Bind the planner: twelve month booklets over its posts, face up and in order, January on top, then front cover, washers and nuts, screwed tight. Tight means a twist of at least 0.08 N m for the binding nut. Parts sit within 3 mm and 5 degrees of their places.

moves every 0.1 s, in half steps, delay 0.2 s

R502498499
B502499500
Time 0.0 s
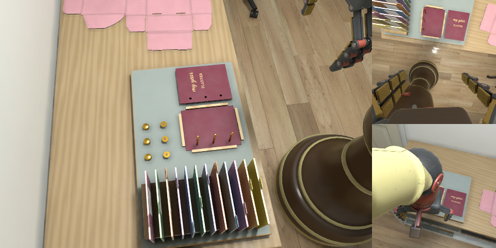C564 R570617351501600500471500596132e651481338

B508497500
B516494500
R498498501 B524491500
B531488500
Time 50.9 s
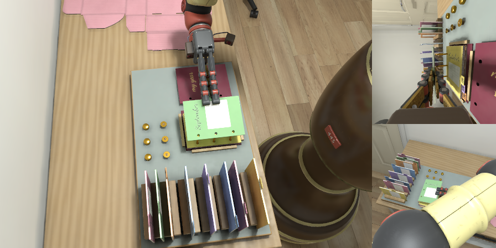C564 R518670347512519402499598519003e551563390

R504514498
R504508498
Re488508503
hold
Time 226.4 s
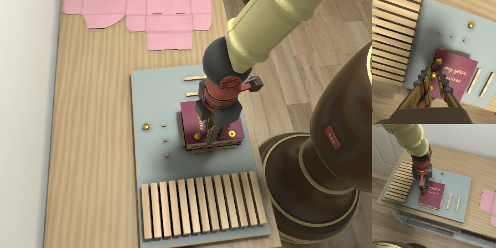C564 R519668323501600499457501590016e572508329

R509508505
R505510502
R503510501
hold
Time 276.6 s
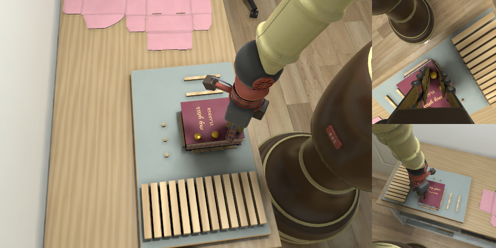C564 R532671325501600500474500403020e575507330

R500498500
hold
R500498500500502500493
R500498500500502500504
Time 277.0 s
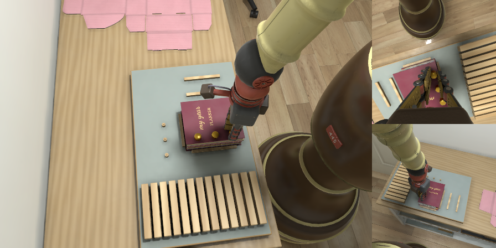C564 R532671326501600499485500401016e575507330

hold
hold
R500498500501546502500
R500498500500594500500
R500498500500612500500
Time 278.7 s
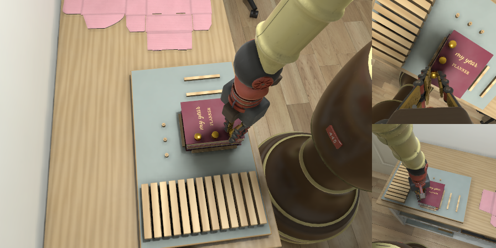C564 R532672326501600500456501590016e575507330

R502498499500614500500
R502498499500614500500
R502498499500612500500
R502498499498612501500
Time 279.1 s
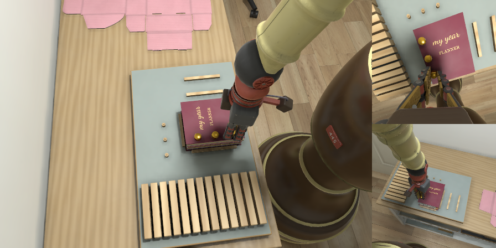C564 R532672326501600500537500593016e575507330

R502498499498612501500
R502498499500612500500
R501498497500612500500
R501498497500612500500
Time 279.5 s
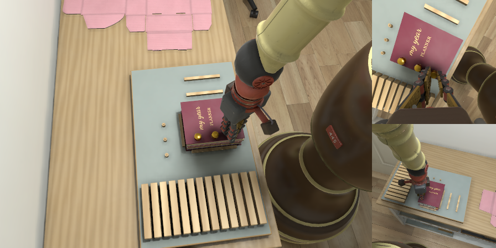C564 R532672326501600499589500545016e575506330

R500498500500612500500
R500498500500612500500
R500498500500612500510
R500498500500612500507
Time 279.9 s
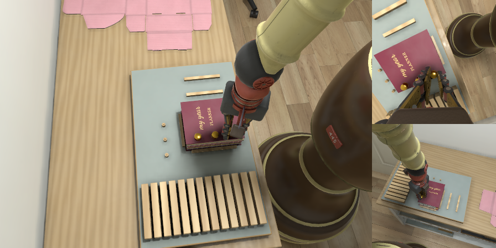C564 R532672326501600500589499454016e574506330

R500496500500604500500
R500496500500564500500
R502498499501522502500
hold
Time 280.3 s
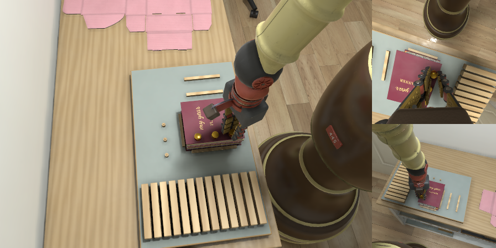C564 R532672326501600500537499407016e574506330

R503496501500500500500
hold
hold
hold
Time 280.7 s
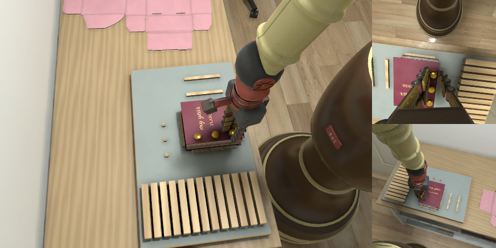C564 R532672325501600500527500404023e574506330

R503498501500454500500
R503498501500408500500
R503498501500390500500
R503496501498388501500
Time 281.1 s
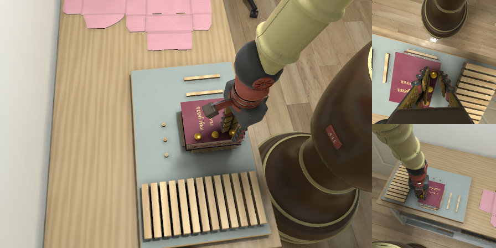C564 R532672325501600500557500418023e574506330

R503496501498388501500
R503498501500388500500
R501498502501388502500
R501496502500390500500
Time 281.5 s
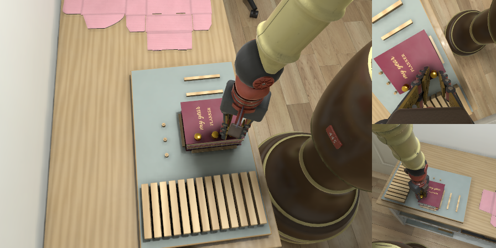C564 R532672325501600500599499488023e574506330

R503496501500390500500
R501498502500388500500
R501498502500388500500
R501496502500390500500
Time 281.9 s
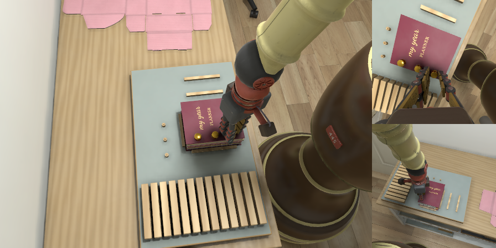C564 R532672326501600500575500566023e575506330

R503496501498390501500
R503498501498388501500
R501498502501388502500
R500498500501390502500
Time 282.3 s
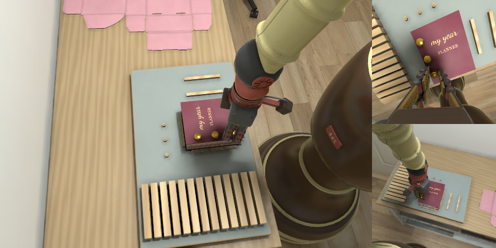C564 R532672326501600499502501600023e575506330

R502496499500390500500
R503496501500388500500
R501496502500388500500
R500498500501388502500
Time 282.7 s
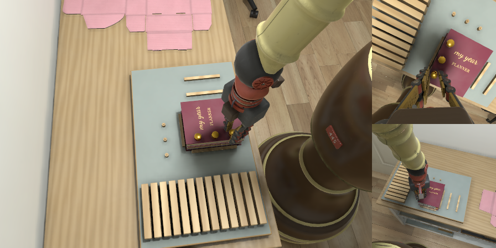C564 R532672326501600500435501576023e575507330

R500498500501388502500
R502498499500390500500
R502496499500390500500
R503496501500388500500
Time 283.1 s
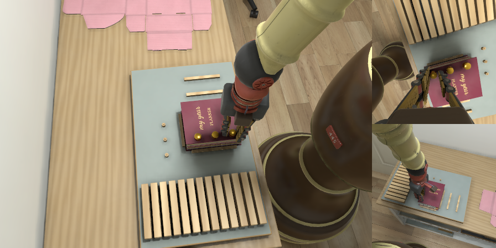C564 R532672326501600500400501502023e575507330

R503496501498388501500
R503498501498390501487
R503498501501390502500
R502498499501396502500
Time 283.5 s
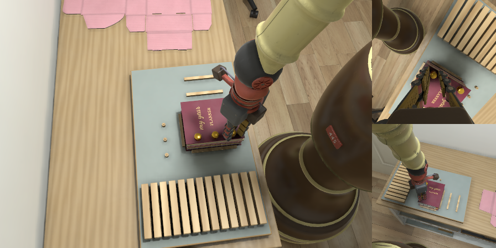C564 R532672325501600499439500421023e575507330

R502496499500434500500
hold
hold
hold
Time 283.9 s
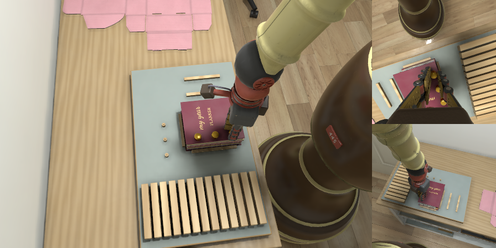C564 R532672326501600500485500401016e575507330

R500496500498500501494
hold
hold
R500496500500548500500
R500496500500594500500
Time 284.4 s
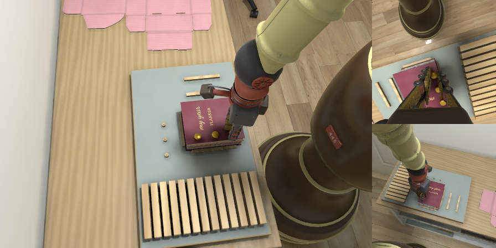C564 R532672326501600499485500401016e575507330

R500496500500610500500
R500496500500612500500
R500496500500614500500
R500496500500614500500
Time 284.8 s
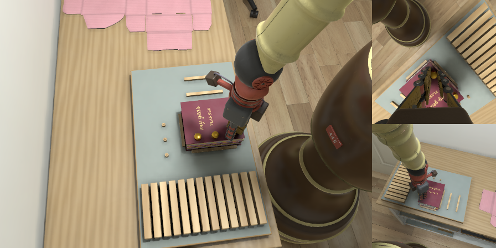C564 R532672326501600499436500423016e575507330

R500496500500614500500
R500496500500612500500
R500496500500612500500
R500496500499614498500
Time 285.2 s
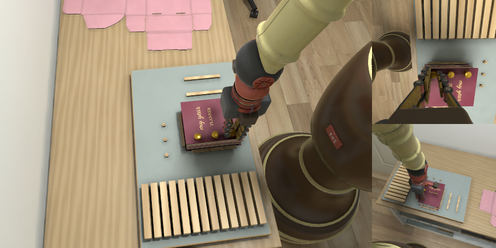C564 R532672326500600500400500507016e575507330

R500496500499614498500
R500496500500614500500
R502496499501612502500
R502496499498612501500
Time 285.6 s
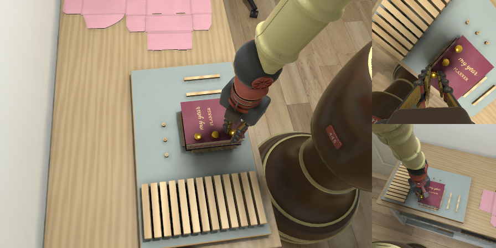C564 R532672326501600500438501578016e574507330

R502496499498614501500
R502496499500614500500
R502498499500612500500
R502498499500612500500
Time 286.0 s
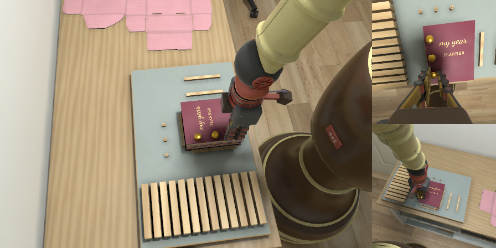C564 R532672326501600500517500599016e575507330

R502498499500612500500
R502496499500612500500
R502498499498614501500
R502498499498614501500
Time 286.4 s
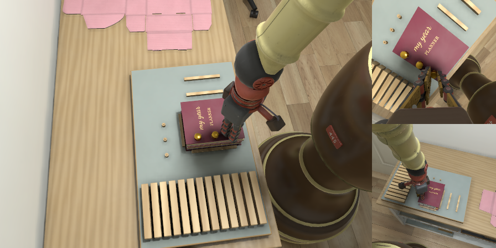C564 R532672326501600500584499554016e574507330

R502498499500612500500
R499496498500610500500
R499498498500610500500
R500498500500612500510
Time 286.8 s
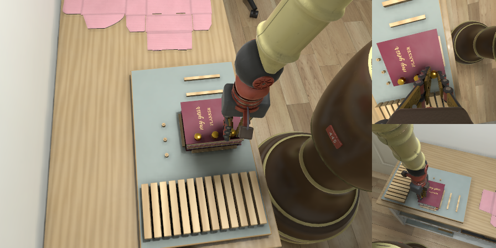C564 R532672326501600500599499483016e574506330

R500498500500612500508
R500496500500604500500
R502496499500564500500
R503498501500522500500
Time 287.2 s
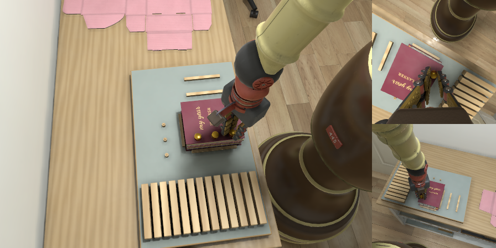C564 R532672325501600500545499411019e574506330

R503498501
hold
hold
hold
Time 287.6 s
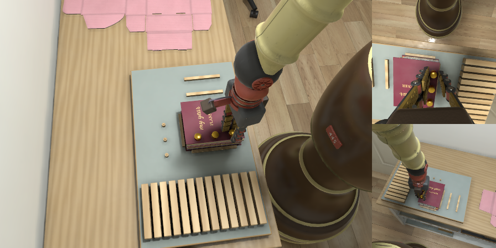C564 R532672325501600500527499404024e574506330

R503496501501454502500
R503496501501408502500
R503498501500390500500
R503498501500390500500
R501498502500390500500
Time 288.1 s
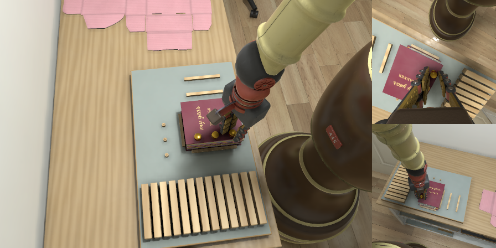C564 R532672325500600500566500425024e574506330

R501496502500388500500
R503496501500388500500
R503496501500388500500
R503498501500390500500
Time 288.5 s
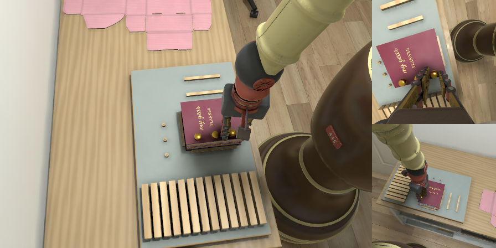C564 R532672325500600500600500509024e574506330

R501498502500390500500
R501498502500388500500
R501496502500388500500
R501496502500390500500
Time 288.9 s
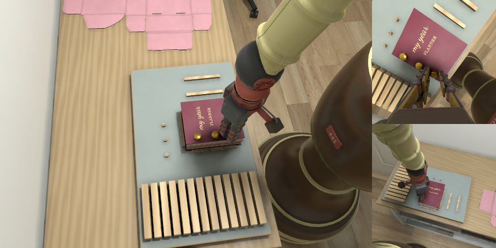C564 R532672326500600500560500580024e574506330

R501498502500390500500
R500498500500388500500
R502498499500388500500
R503496501500388500500
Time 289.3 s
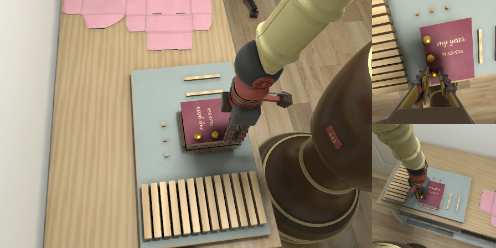C564 R532672326501600500492500600024e574506330

R503496501500390500500
R501498502498390501500
R500498500498388501500
R502498499501388502500
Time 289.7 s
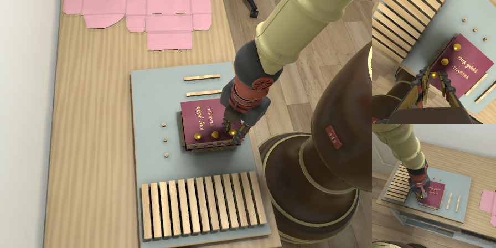C564 R532672326501600499415501552024e574507330

R502496499501388502500
R503496501500390500500
R503496501500390500500
R503498501501388502500
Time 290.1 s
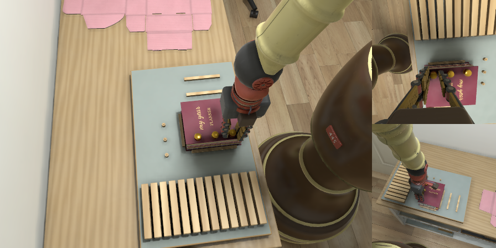C564 R532672325501600500404501472024e575507330

R502498499501388502487
R502496499500390500500
R502496499500396500500
R501498502498436501500
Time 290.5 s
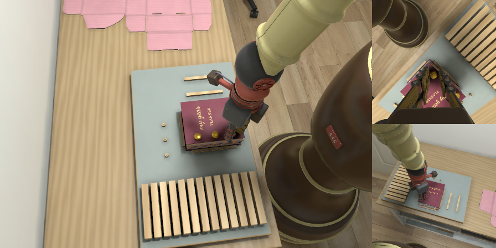C564 R532672325501600500457500410024e575507330

R503498501498478501500
R500496500500496500500
hold
R500496500500502500493
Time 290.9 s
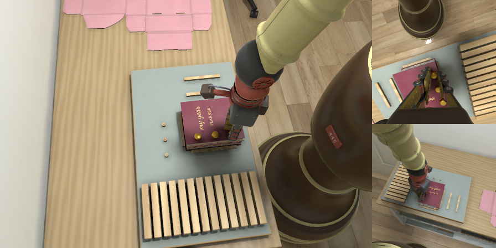C564 R532672326501600500485500401016e575507330

hold
hold
R500496500500546500500
R500496500500592500500
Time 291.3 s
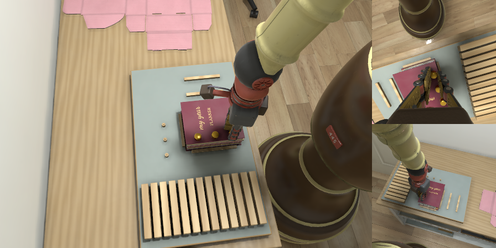C564 R532672326501600500484500401016e575507330

R500496500500610500500
R500496500501612502500
R500496500500614500500
R500496500500614500500
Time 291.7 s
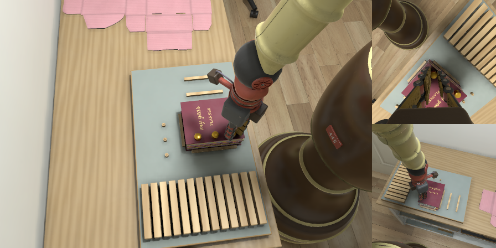C564 R532672326501600500422501438016e575507330

R500496500500612500500
R500496500500612500500
R500496500498614501500
R500496500500614500500
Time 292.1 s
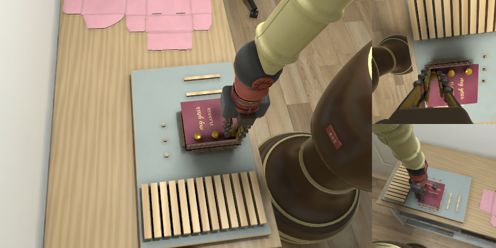C564 R532672326501600500401501516016e574507330

R500496500500612500500
R500496500500612500500
R500496500498614501500
R502496499500612500500
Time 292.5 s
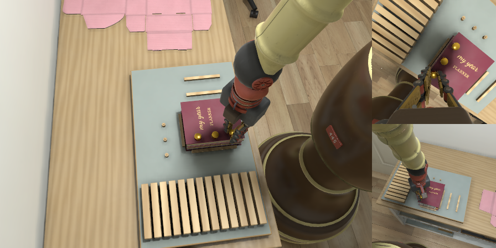C564 R532672326501600500438501578016e574507330

R502496499500612500500
R502496499500612500500
R502496499500612500500
R502496499500612500500
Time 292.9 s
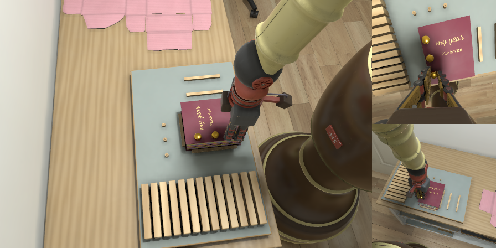C564 R532672326501600500526500596016e574507330

R502496499501612502500
R502496499500612500500
R502496499500612500500
R502496499500612500500
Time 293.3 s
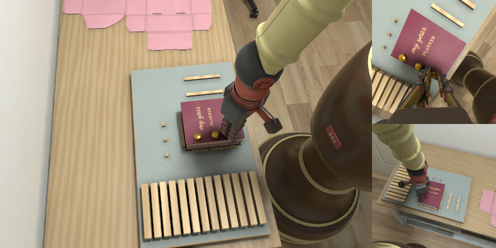C564 R532672326501600500589499545016e574507330

R502496499500612500500
R500496500498612501500
R500496500500612500500
R500496500500612500510
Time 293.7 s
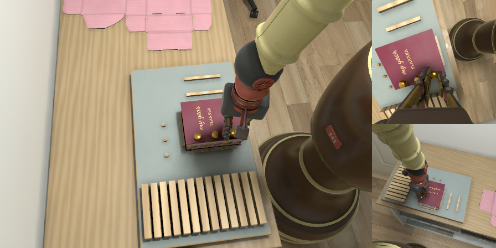C564 R532672326501600500593499464016e574506330

R500496500500610500507
R500496500500602500500
R500496500500566500500
R502498499
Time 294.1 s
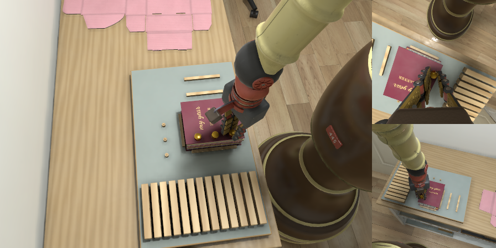C564 R532672326501600500538499407017e574507330

hold
hold
R503496501
hold
hold
